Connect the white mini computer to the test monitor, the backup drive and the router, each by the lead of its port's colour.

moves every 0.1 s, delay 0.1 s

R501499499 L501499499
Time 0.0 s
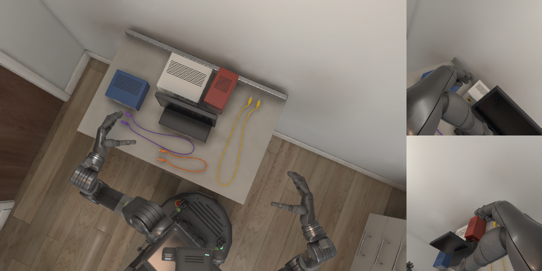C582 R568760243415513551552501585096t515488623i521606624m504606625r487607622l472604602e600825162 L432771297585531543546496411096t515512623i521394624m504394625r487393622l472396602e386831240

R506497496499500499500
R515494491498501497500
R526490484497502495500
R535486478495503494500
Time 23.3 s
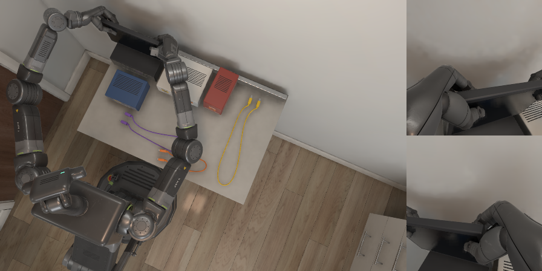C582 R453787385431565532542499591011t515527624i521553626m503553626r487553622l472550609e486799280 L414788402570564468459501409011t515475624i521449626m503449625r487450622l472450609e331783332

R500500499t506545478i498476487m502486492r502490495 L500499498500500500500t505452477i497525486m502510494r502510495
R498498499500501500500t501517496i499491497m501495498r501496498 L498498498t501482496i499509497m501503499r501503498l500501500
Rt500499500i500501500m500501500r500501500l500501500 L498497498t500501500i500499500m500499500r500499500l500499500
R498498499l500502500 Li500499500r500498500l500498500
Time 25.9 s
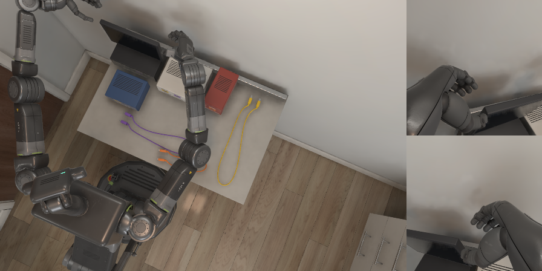C582 R469772377431565532542499591051t515514625i521579626m504579626r487580622l473582609e493789276 L398772410570564468458500409050t515486624i521421626m504421625r488420622l473418609e340769331

hold
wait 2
Rt500498501i500503501m500501500
Rt500491501i501511501m500507500r500491498l500496500
Rt500482500i502519500m501516501r501473483l502479495
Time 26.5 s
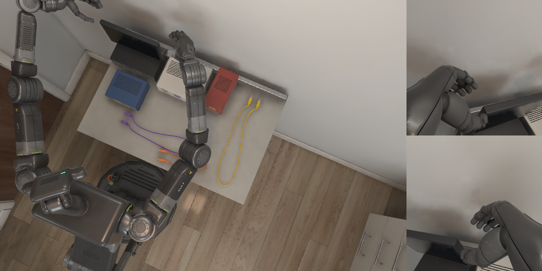C582 R469772377431565532542499591058t515510625i521584627m504581626r487577621l473581609e494789276 L398772410570564468458500409050t515486624i521421626m504421625r488420622l473418609e339769331

Rt500479498i502520498m502522500r502462459l506460477
Rt500483497i502515497m502519499r502473455l505464457
Rt500491498i501507498r501490469l503483460
Rl500499479
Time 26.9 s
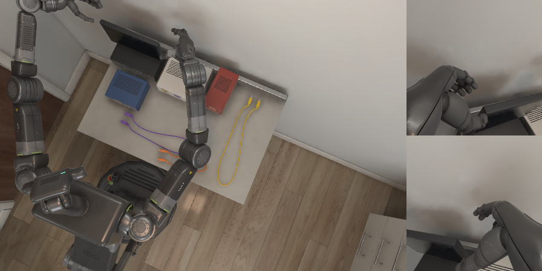C582 R469772377431565532542499591096t515490623i524604624m506604626r489539576l478538574e494789276 L398772410570564468458500409050t515486624i521421626m504421625r488420622l473418609e339769331

Rl501501495
Rr501500498l501500498
Rr501500498
R501498498t500502500i500496501m500498500r500501497l500500497
R504490495498502499500t500507501i500488501m500493500 L501496493502502500500
R509480491495504497500t500512501i500484501m500488500 L503492487505505501500
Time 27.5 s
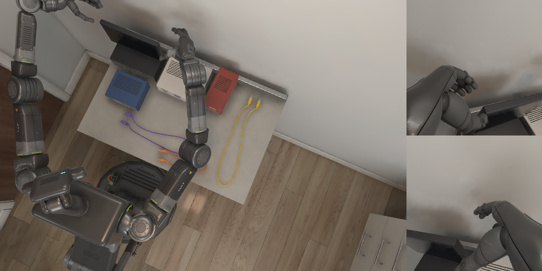C582 R469772377431565532542499591096t515488623i524605624m506606625r490539568l479539561e494789276 L398772410570564468458500409050t515486624i521421626m504421625r488420622l473418609e339769331

R515468485491508494500t500513501i500487500m500488500 L504486480508510501500
R520462481489511493500i500487500m500488500 L505482474511513502500
R526469477488513492500i500487500m500488500e496461497 L507483470512515503500e490496498
R529484475488515492500i500487500m500488500 L509487469512516504500
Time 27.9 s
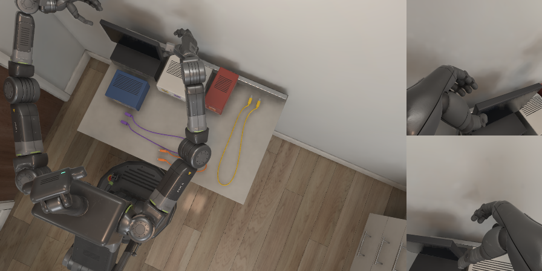C582 R476760372440574531552506585068t515504626i524583625m506589625r490540567l479539559e493773275 L399767402564569467446510416050t515486624i521421626m504421625r488420622l473418609e333770331

R531500475489516492500t500504499i500488500m500488500 L511493469512516504500
R532508475490517492500t500510500i500490500m500488500 L513497469512516504500
R533515474491517493500t500512500i500496500m500488500 L514502469512516504500
R532518474491517493500t500511500i500497500m500495500 L515504469512516504500
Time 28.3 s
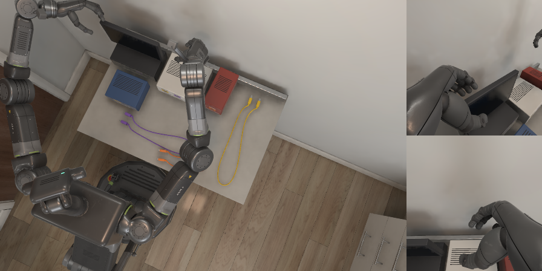C582 R489761363456584531570511570046t515510625i524568625m506573625r490540567l479539559e498772270 L403766391553578466429519432050t515486624i521421626m504421625r488420622l473418609e330771330

R533523475491518493500t500511500m500496500 L515507469512516505500
R533525475492518493500t500511500 L516509468513516505500
R533528475492518493500t501510498i499494499m500493498r500500499 L516511469512515505500
R533529475492518493500t500501500i500500501m500499500e518507483 L515513470512515505500e498504500
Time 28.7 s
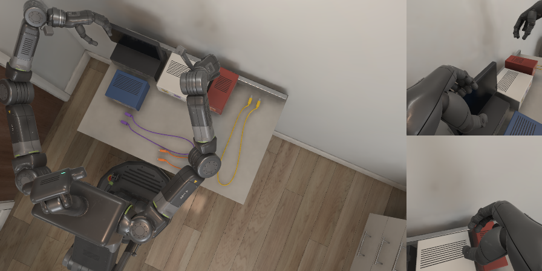C582 R502771353471591531586510549028t515524625i524566625m506567625r490540567l479539559e505776265 L409770379540587471415523453050t515486624i521421626m504421625r488420622l473418609e328774331

R534531477492518493500t500505499i500499500m500498500e517502482 L514514470512515506500
R535532478493518493500t501520494i499492497m500492497r500501498l500501498e516502482 L513515470512515506500
R535534480493518493500t500501500i500502499m500501500r500501500l500500501e513502484 L512518470512516506500
R535534482493518493500i501504501r500500501l500500501e510502487 L510520472511516507500
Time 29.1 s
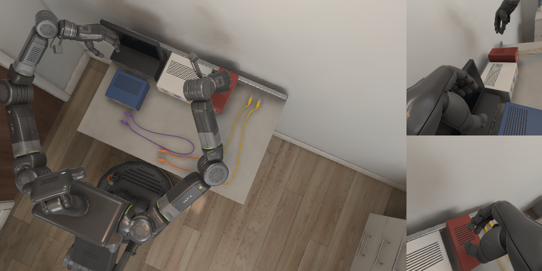C582 R516783344488596526596505526008t516538621i523560624m506560623r490541565l479539558e512777257 L414776368528594479406522475050t515486624i521421626m504421625r488420622l473418609e327776331

R536536484494518493500i501506502m500506502e508502490 L508523474511515507500
R537538486494518493500e505504494 L507526475511515507500
R537540489495518492500e502504499 L505527476511515507500
R537542492495518492500e498509504 L504529477511514508500
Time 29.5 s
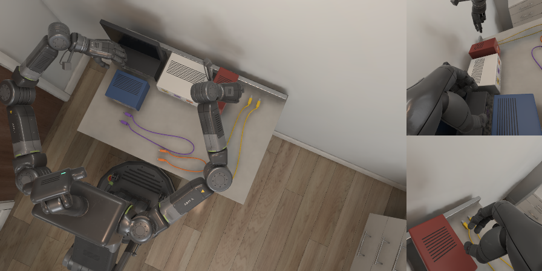C582 R531798338502598519600497501024t515528624i524567626m506566625r490540566l478539560e514778254 L417786359515598489401515498050t515486624i521421626m504421625r488420622l473418609e327778331

R537544496496517492500 L502525480509511507500
R536543499497516493500 L502518485507509505500
R536544500497515492500 L500510491
R534542501497515492500
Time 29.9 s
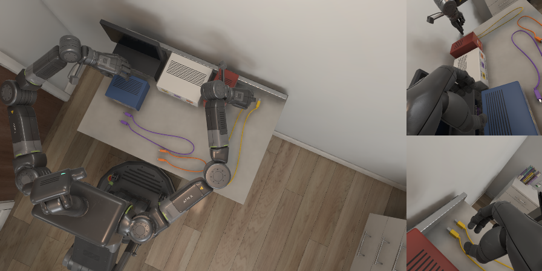C582 R547816337516598512597487479024t515527624i524567626m506566625r490540566l478539560e512784258 L417795352506600499401506514050t515486624i521421626m504421625r488420622l473418609e327781331

R528535501498512493500 L499499499
R521526500499510495500e482508521
R512514499
R505504499500502499500
